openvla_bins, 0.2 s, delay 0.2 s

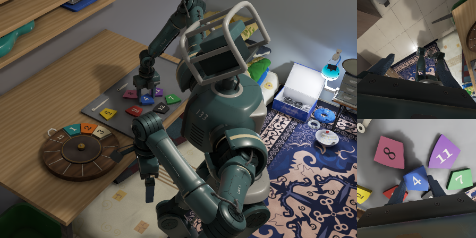R -145 -98 2204, -6 75 65, 88 -27 39, 57. L -91 175 1357, -6 75 65, -21 -65 73, 110. Base. Camera 1412, 6 -75 -65

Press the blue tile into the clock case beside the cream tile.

112 145 98 128 128 128 108 128 128 128 128 128 128 255 128 128 128
